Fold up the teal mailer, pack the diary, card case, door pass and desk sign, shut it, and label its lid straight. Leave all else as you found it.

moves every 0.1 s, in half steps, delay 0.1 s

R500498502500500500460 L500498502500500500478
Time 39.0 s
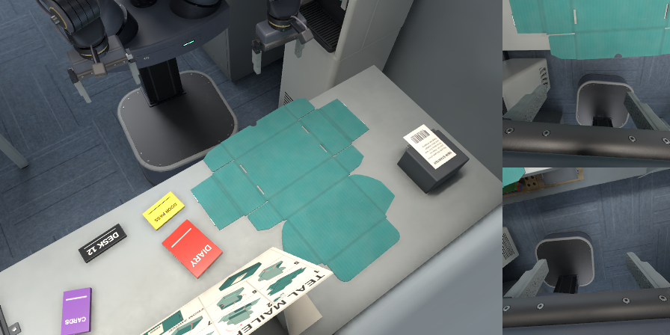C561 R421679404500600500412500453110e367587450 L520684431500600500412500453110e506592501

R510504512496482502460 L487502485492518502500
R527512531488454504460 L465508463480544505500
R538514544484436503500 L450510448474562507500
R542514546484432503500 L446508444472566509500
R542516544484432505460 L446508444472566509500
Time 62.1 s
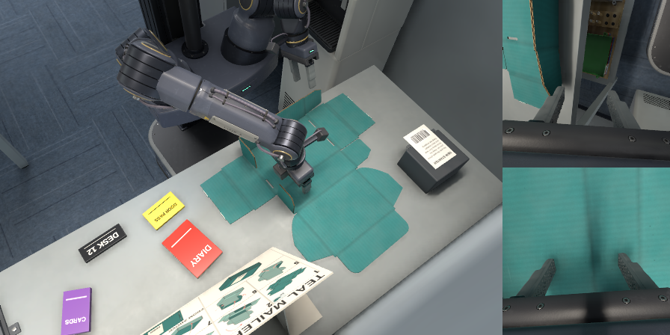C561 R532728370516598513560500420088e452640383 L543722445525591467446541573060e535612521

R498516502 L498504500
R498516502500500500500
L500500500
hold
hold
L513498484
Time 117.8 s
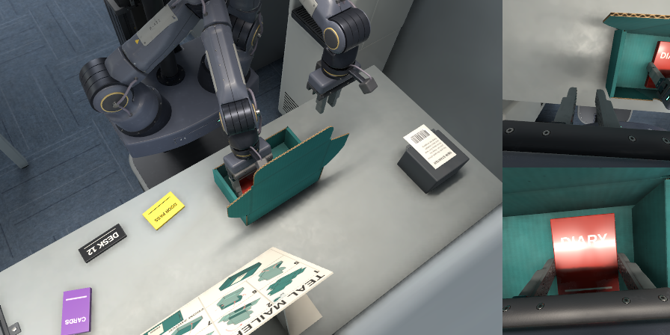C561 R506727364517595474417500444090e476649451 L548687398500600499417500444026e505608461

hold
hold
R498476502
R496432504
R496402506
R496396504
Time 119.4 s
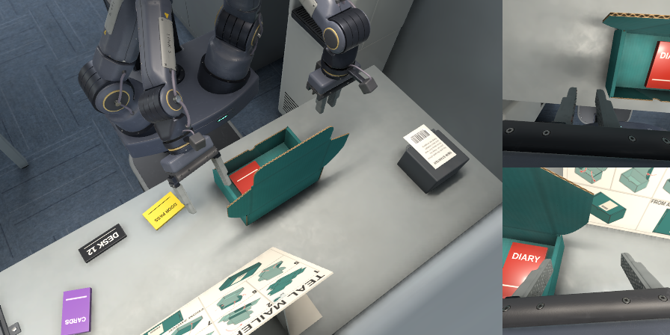C561 R480697341539573444430484430096e449620444 L548687398500600499417500444026e505608461

R457500470483518485500e465476469
R447506464482522487500e546522496
R444504458480526487500
R442502450478528489500
R439512435486540499500
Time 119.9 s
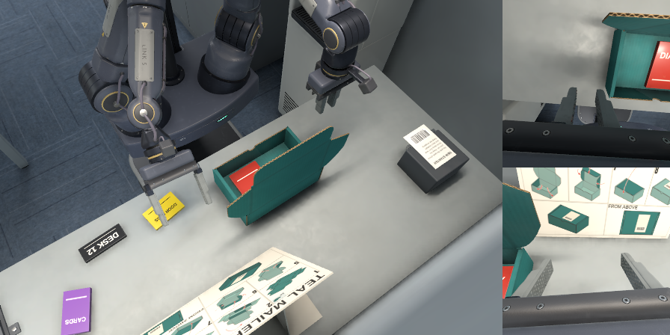C561 R467698331535557425416483448096e453621440 L548687398500600499417500444026e505608461

R435526423498552512500
R435536423513554519500
R439534429523548521500
R440522440529532513500
R444510454530518503500e349426372
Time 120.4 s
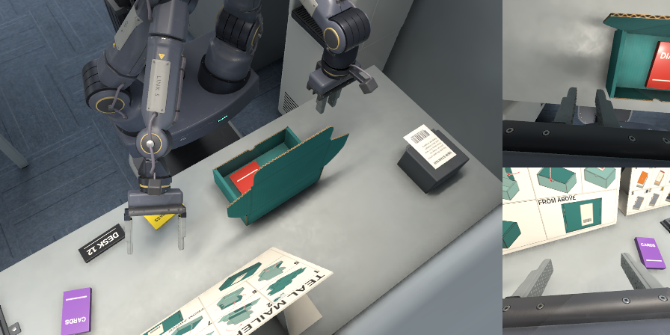C561 R450705312494561421405473486096e460622420 L548687398500600499417500444026e505608461

R445506464530510499500e368460399
R449506468532506497500e381480413
R449502470532504495500
R451500474528502493500
R453500476528500493500
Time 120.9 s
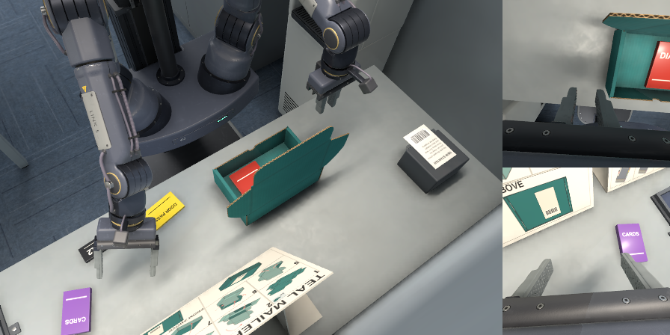C561 R435708301486581444404476489096e424611392 L548687398500600499417500444026e505608461

R439502470536500491500e456518446
R424502461544502490500e475530431
R418502457551500488500e483544413
R420502459551500486500
R425500463547500488500
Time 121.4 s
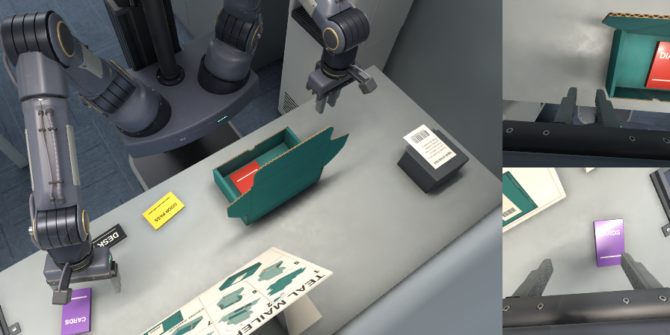C561 R417708291494597478402490484096e412618375 L548687398500600499417500444026e505608461

R453500480528500493500
R482500495
hold
hold
hold
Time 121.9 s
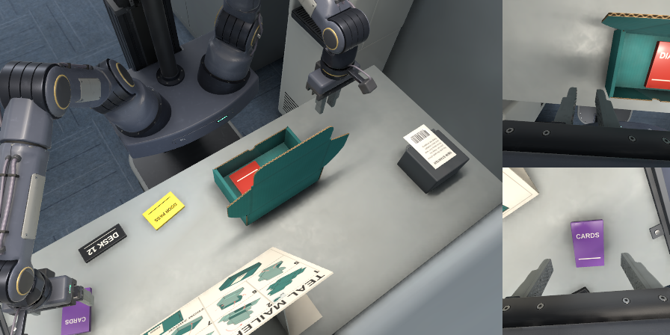C561 R407709286501600500402501483096e411627361 L548687398500600499417500444026e505608461

hold
R500496502
R502496504
hold
hold
hold
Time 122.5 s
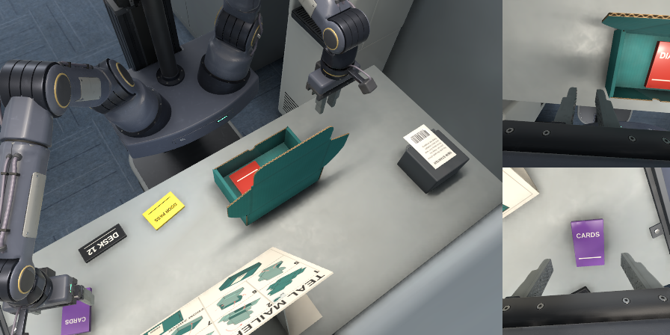C561 R407709286500600500401500483096e411627362 L548687398500600499417500444026e505608461

R498536502500500500478
R494570502
R494574502
R496562502
R498544502
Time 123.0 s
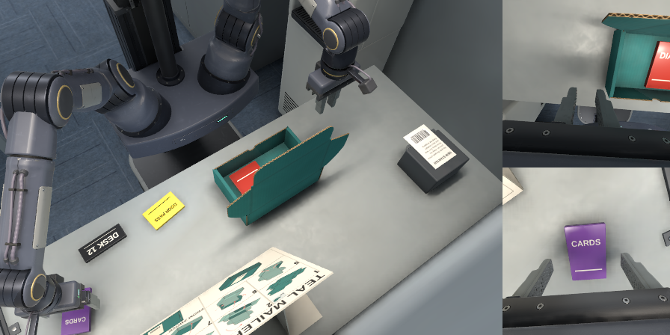C561 R406722286500600500402500483088e411630358 L548687398500600500417500444026e505608461

R500528502
R500516502
R500506502
R500500502
hold
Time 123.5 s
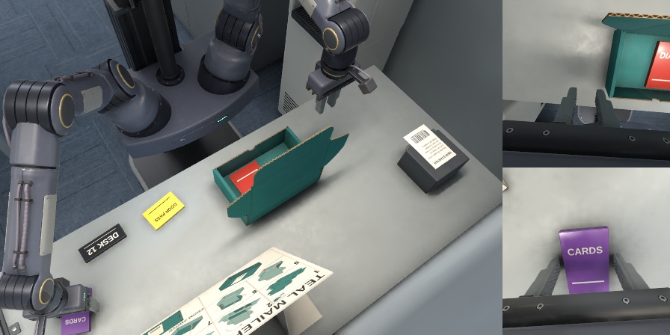C561 R406729286500600500401500483074e411633356 L548687398500600499417500444026e505608461

hold
R500498502500500500460
R500498502500500500460
R500498502500500500460
R500498502500500500460
R500498502500500500490
R500498502500500500490
R504492506500500500490 L506500506
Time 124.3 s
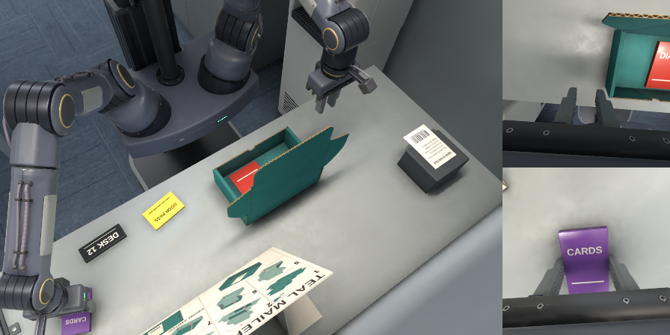C561 R406729286500600500401500483059e411633356 L548687398500600499417500444026e505608461

R521462523500498500500 L531500523
R540432544500496500500 L554498540
R561434567500494500500 L543498534
R573456581500492500500
R580466589500490500500 L502500502
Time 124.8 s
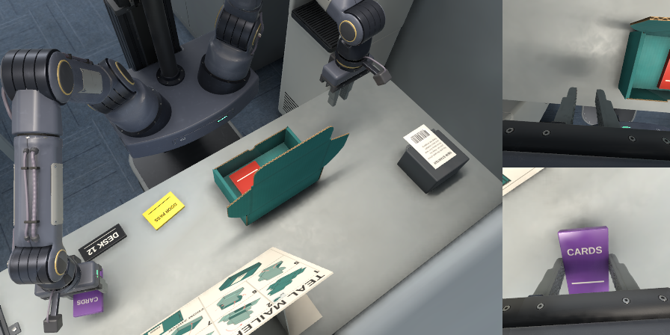C561 R417717297500600500402500479059e412624365 L556687404500600499418500443026e508608463

R581468587500490500500
R584466589502490500500
R582466589502490500500 L498498502
R580468589502490500500
R582468589500490500500
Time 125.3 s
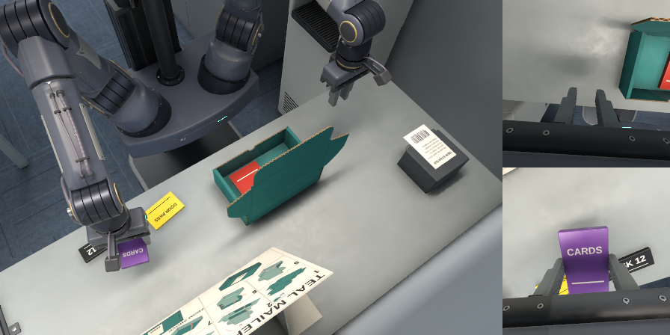C561 R439708321500600500405500470059e410614383 L556687404500600500417500444026e509608463

R581468585500490500500
R584470589502490500500
R587478586502490500500e517492523
R589486580500490498500e529494517
R595492578500490498500
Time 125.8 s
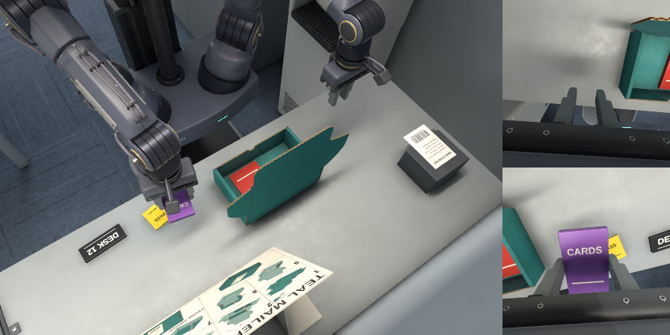C561 R463701344499600500408499461059e410610392 L556687404500600500417500444026e508608463

R597498578500490500500
R597500576502490500500
R599498576502490498500
R599498576500490498500
R597500570500490498500
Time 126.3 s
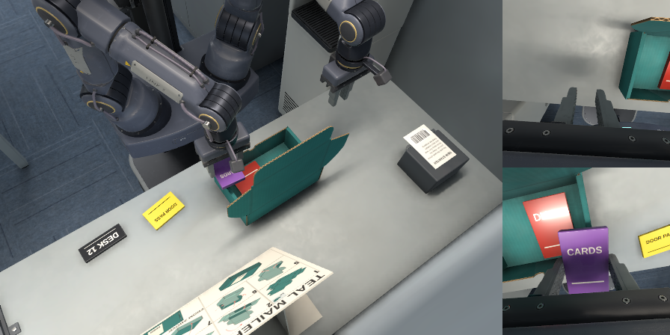C561 R490701365500600500412500453059e424610395 L556687404500600499417500444026e508608463

R604508558500490498500
R610516542500490500500
R615522523500490500500
R608524508500492498500
R566516501
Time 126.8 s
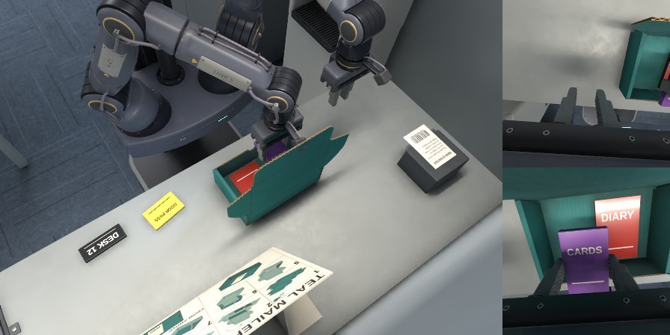C561 R520705377499600500417499445059e448617398 L556687404500600499417500444026e508608463

R520506499
R498498498
hold
hold
hold
R496498498
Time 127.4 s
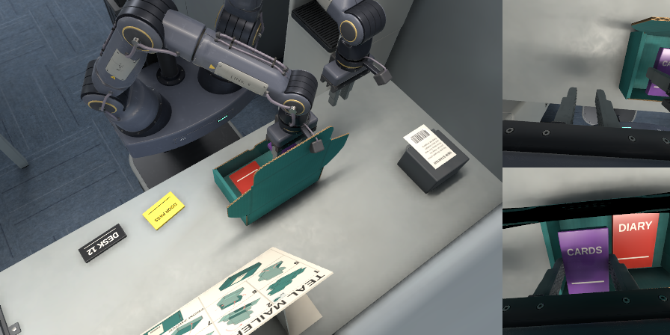C561 R526707377500600500417500444059e455622397 L556687404500600499417500444026e508608463

R496498496 L498496502
hold
hold
hold
R498512502
R498528500
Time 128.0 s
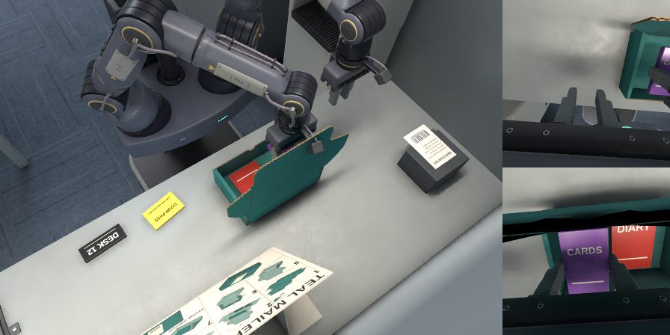C561 R526707376500600500417500444059e455622397 L557687404500600499417500444026e509608463

R498554500
R500572500
R500570498
R500556496
R500536496
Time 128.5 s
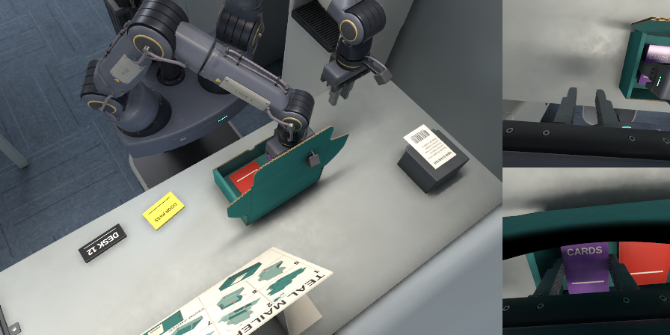C561 R526722376500600500417500444059e460626395 L557687404500600499417500444026e509608463

R500522496
R500510498
R500504500
hold
R498500500
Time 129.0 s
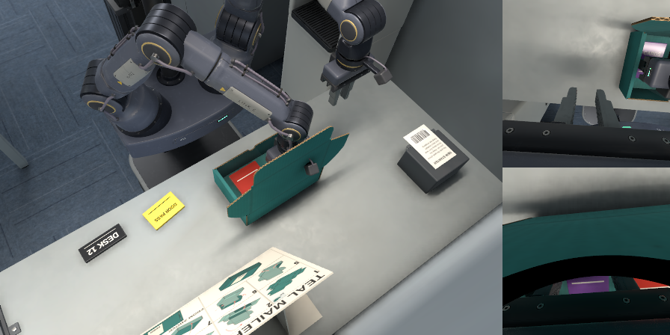C561 R527728375500600500417500444059e462628394 L557687404500600499417500444026e509608463

hold
hold
R496500500500500500512
hold
hold
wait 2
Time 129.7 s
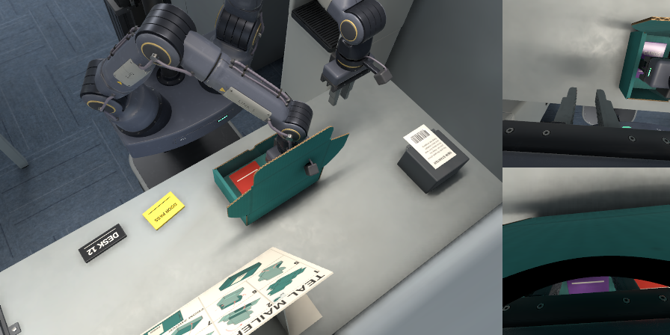C561 R527728375500600500417500444061e462628394 L557687404500600499417500444026e509608463

hold
R498470502
R498422504
R486392501500504500500e457464518
R464392493500516500500
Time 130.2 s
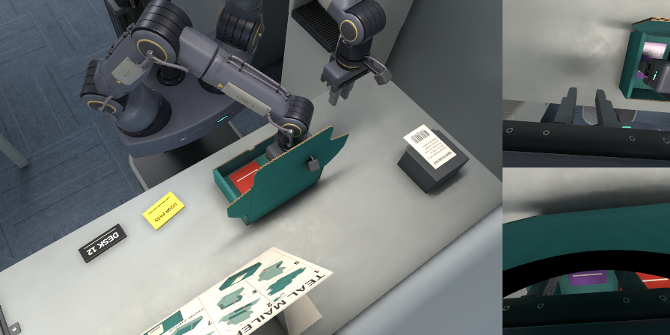C561 R526720375500600500417500444071e459625395 L557687404500600499417500444026e509608463

R437420479500530500500
R407454466500546500500
R391482462500554500500
R388490459500558500500
R388492457500558502500
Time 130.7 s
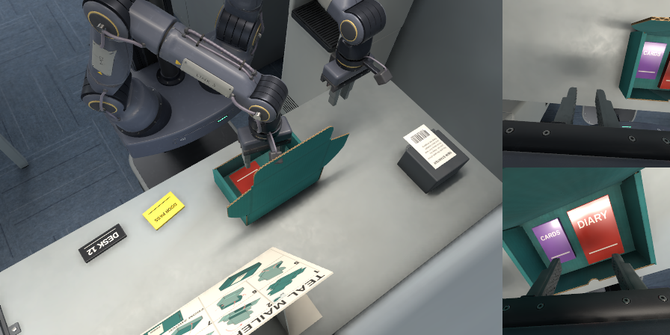C561 R507702369501600500404501474071e440614398 L556687404500600499417500444026e509608463

R388492457500556502500
R386494457500558500500
R386496459500558500500
R388500459500558502500
R388504457500558502500
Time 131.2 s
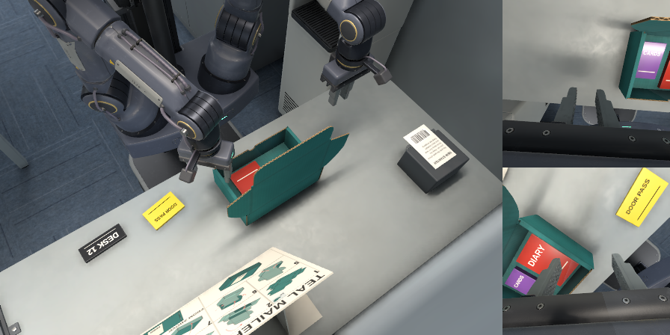C561 R476701357501600500404501528071e418609398 L556687404500600499417500444026e509608463

R390520460500556500500
R399542464500550500500
R427540473500536502500
R465520487500518502500
hold
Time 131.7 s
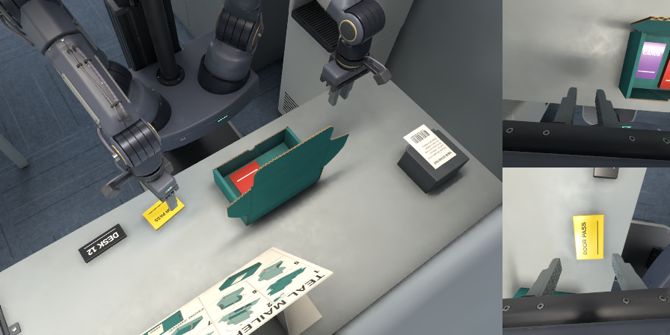C561 R449708347501600500428500570071e405609398 L556687404500600499417500444026e509608463

R500498502
hold
hold
hold
R502498504
hold
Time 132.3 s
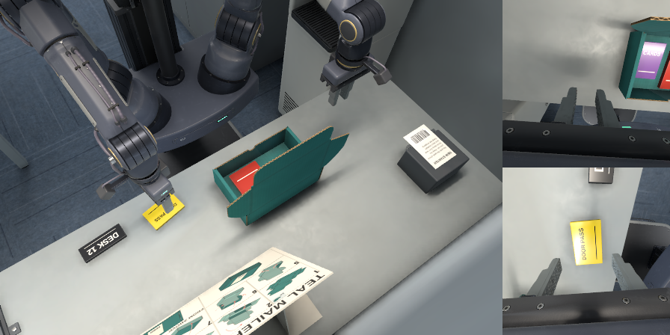C561 R448709347500600500430500571071e405609397 L556687404500600499417500444026e509608463

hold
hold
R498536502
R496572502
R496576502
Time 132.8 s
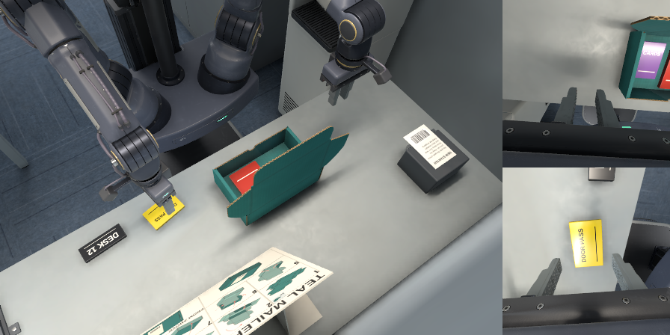C561 R448714347500600500430500571071e407609397 L556687404500600499417500444026e509608463

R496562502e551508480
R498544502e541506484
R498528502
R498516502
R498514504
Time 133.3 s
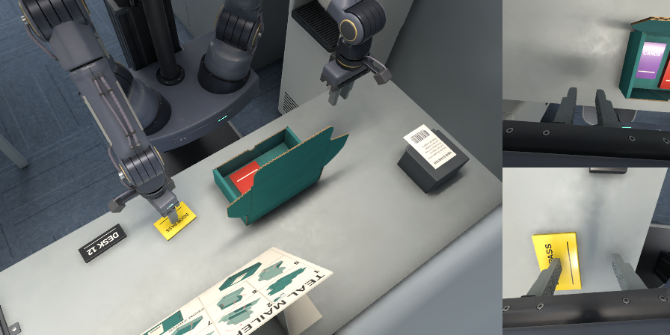C561 R448727347501600499430501571071e419611392 L556687404500600499417500444026e509608463

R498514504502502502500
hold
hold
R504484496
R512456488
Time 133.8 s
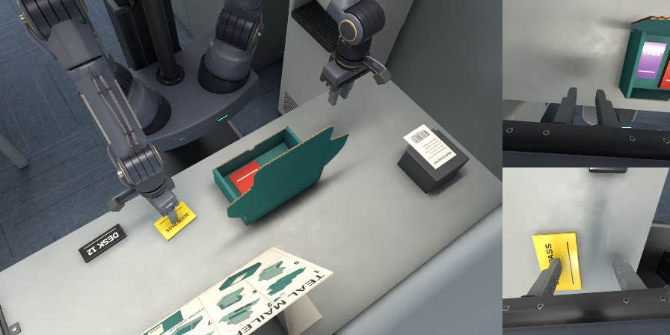C561 R448727347502600498430502571071e418610392 L556687404500600499417500444026e509608463

R531448473502502502500
R541458466502504502500
R529478475
R510492492500500500500
hold
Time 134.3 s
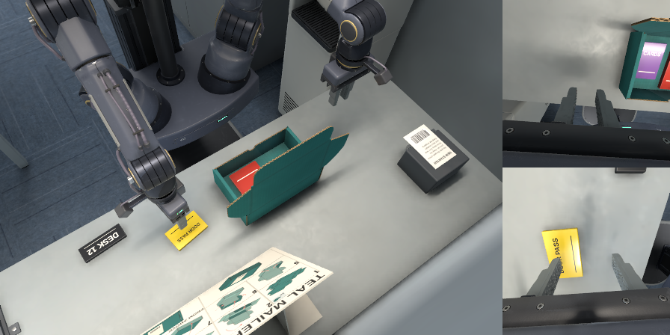C561 R456717340500600500431499573071e421611392 L557687404500600499417500444026e509608463

hold
R527500477
R552500458
R539500470
hold
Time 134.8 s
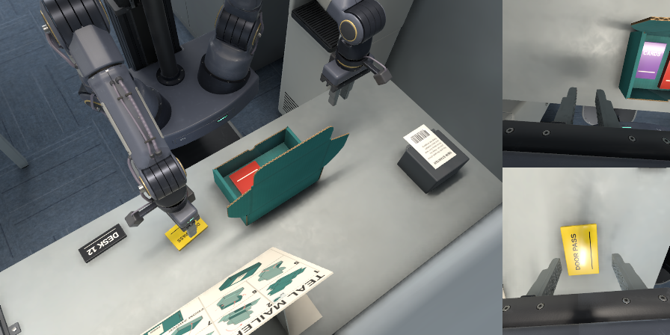C561 R463718335500600500431500572071e427613389 L556687404500600499417500444026e509608463

R500498500
hold
R498504500
R498528502
R498552502
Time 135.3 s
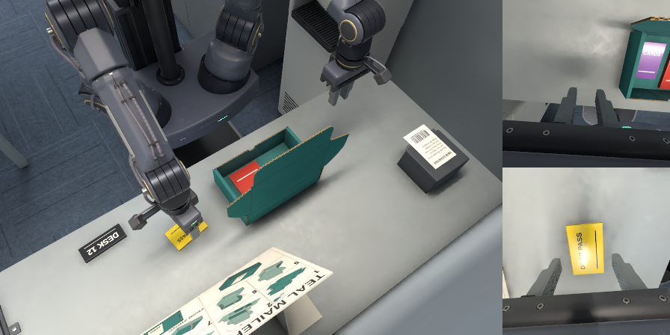C561 R464719334500600500431500572071e429614388 L556687404500600499417500444026e509608463

R500548500500502500500
R500532500
R498516502
R498508502 L498500502
hold
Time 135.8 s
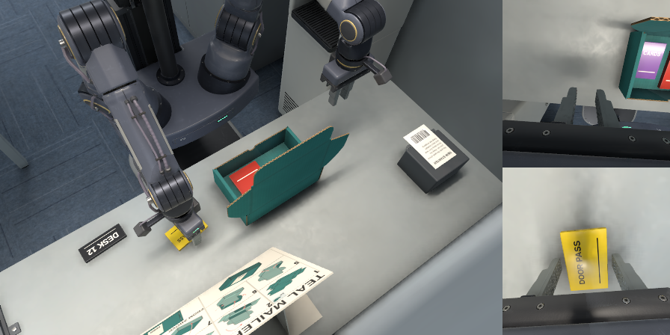C561 R463728334500600500432500573071e434617384 L556687404500600499417500444026e509608463

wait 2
R500500502500500500460
R498500502500500500460
R498498500500500500460
R498498500
hold
R500500502500500500460
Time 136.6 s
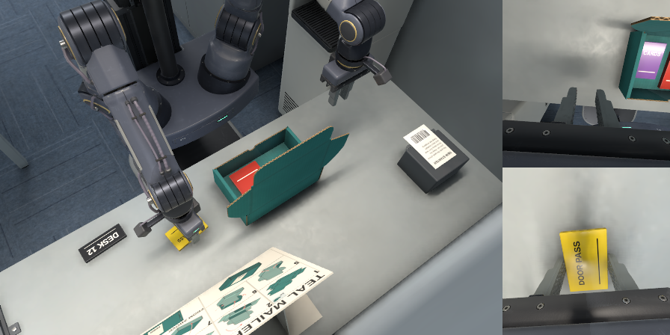C561 R464729334500600500432500573057e434617384 L556687404500600499417500444026e509608463

R500500502500500500490
R500500502500500500490
R500476508500498500490
R499432520500494500500
R498404538498488500500
R500404556500482500500
R513418569500474500500
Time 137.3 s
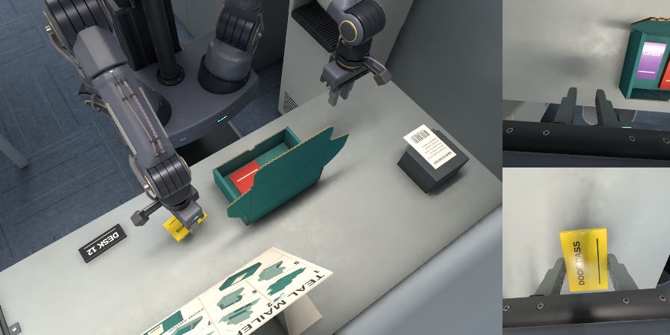C561 R464716338500600499428501570057e426612390 L556687404500600499417500444026e509608463

R533432575500462500500
R555456574502452502500
R577478569502446502500
R591494566500440500500
R596502560500440500500
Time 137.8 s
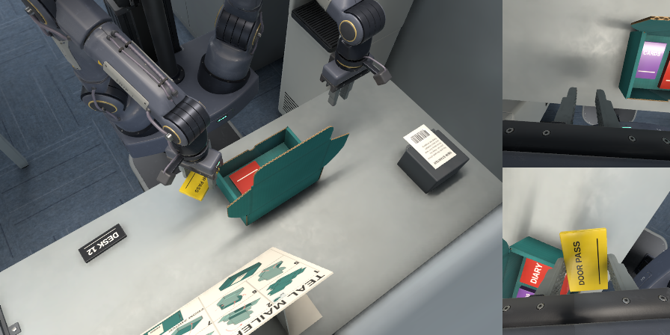C561 R476701357500600500407500538057e419609399 L556687404500600500417500444026e509608463

R598506552500442500500
R600510542500442498500
R603512534502442498500
R605514532502442498500
R605516532500444498500
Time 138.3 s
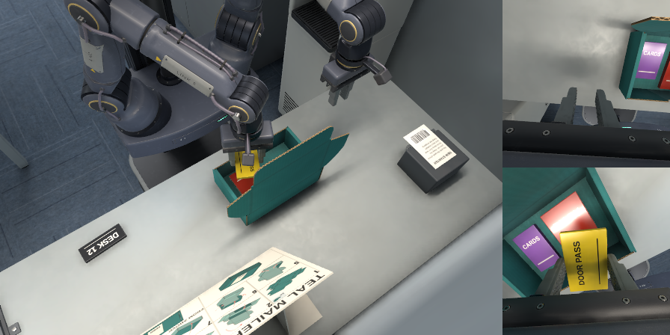C561 R503703370499600500402499482057e438613398 L556687404500600499417500444026e509608463

R607514532498444498500
R581510523500456498500
R536506509500480498500
R506500502
hold
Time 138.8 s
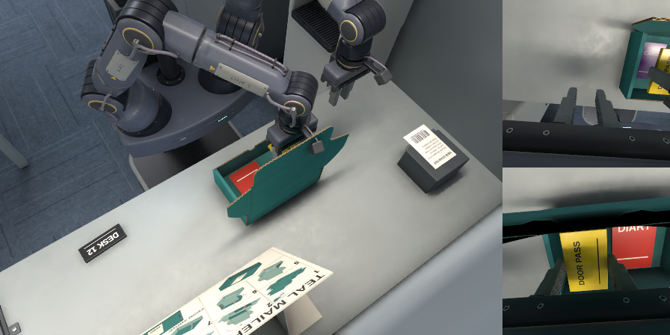C561 R526707376500600500417500444057e455622397 L557687404500600499417500444026e509608463

R496498500500500500500
R496504498
R496516498
R496536500
R496554500
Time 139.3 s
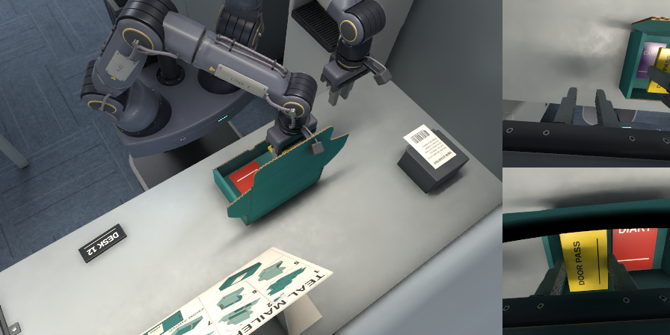C561 R526708376500600500418500443057e455622396 L556687404500600499417500444026e509608463

R498558498
R500550496
R500536496
R500522496
R500514498
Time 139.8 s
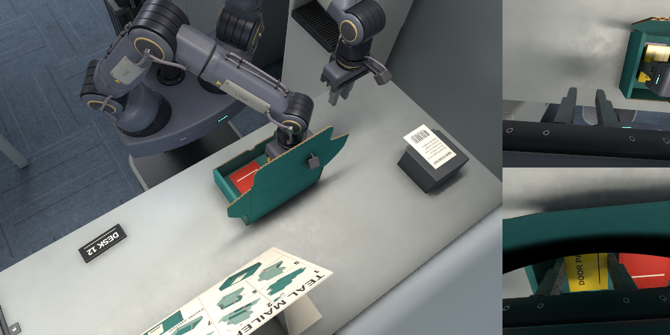C561 R526722375500600500417500443057e460626395 L557687404500600499417500444026e509608463

R500508500
hold
hold
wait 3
R496498500
hold
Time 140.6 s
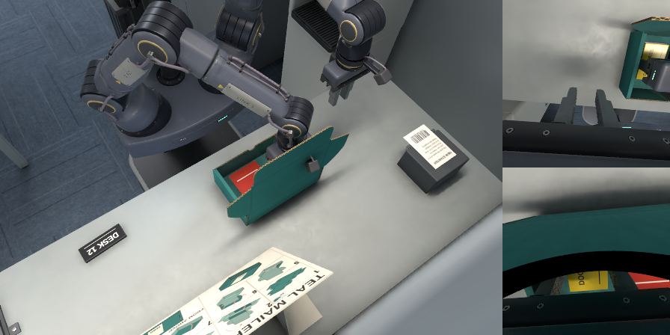C561 R526724375500600500417500443057e461627394 L556687404500600499417500444026e509608463

hold
hold
R498500500500498500512
hold
hold
hold
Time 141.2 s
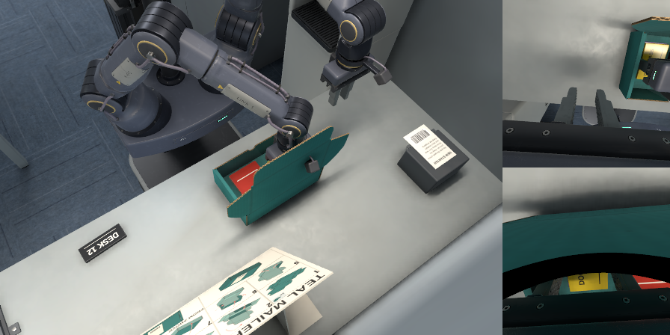C561 R526725375500600500418500443067e461627394 L556687404500600499417500444026e509608463

hold
hold
R496470502
R494420504
R482388507500504500500
R461388512500510500500
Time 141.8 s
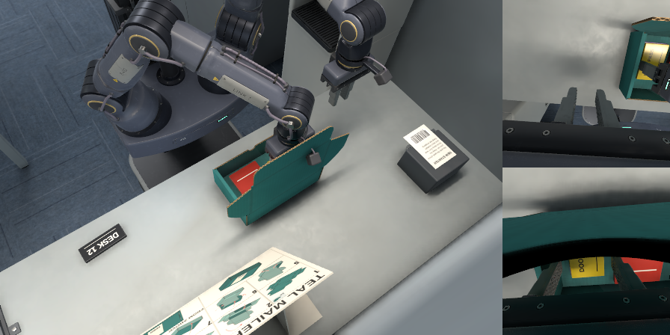C561 R525713375500600500418500443069e458624395 L557687404500600499417500444026e509608463

R437402514500516500500e427454525
R413416515500522500500
R398436508500528500500
R388456490500534502500
R385476471502540502500
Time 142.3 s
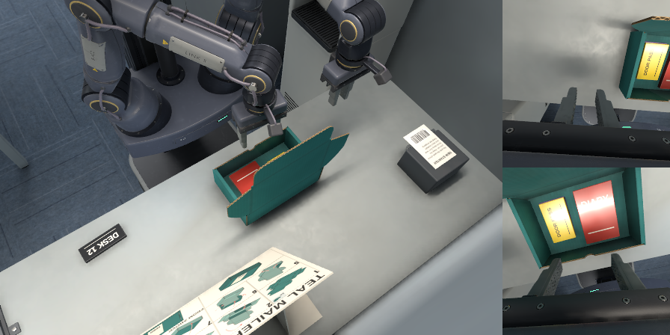C561 R504691378501600500408501461069e435612401 L556687404500600499417500444026e509608463

R386490457502542502500
R386498451500544502500
R388500449500542502500
R388500449500542502500
R384500449500544500500
